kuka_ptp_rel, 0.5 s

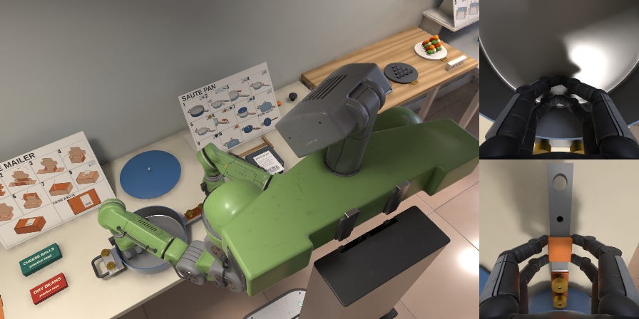R joints -36 11 42 48 135 126 -13, 479 94 873, 0 0 -100, -100 -9 0, 31, tips 18 -21 146, 18 25 146, -18 24 146, -18 -23 145. L joints 33 5 30 68 134 129 106, 456 443 838, 0 0 -100, -100 -9 0, 0, tips 19 7 145, 18 -2 145, -18 -4 146, -18 5 146. Torso joints 754. Base. Camera -262 354 2041, 57 -28 -77, -48 -88 -3

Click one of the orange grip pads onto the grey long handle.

R: PTP_REL {A1 0.01, A2 -0.52, A3 1.11, A4 0.21, A5 -0.75, A6 1.18, A7 -0.75}
R: GRIP(33.2)
R: SET_thumb({thumb_x 0.0, thumb_y -33.2, thumb_z 15.9})
R: SET_index({index_x 0.0, index_y 45.9, index_z 23.3})
R: SET_middle({middle_x 0.0, middle_y 47.6, middle_z 26.5})
R: SET_ring({ring_x 0.0, ring_y -43.9, ring_z 24.1})
L: PTP_REL {A1 0.86, A2 -1.97, A3 4.11, A4 1.34, A5 -3.75, A6 5.75, A7 -4.62}
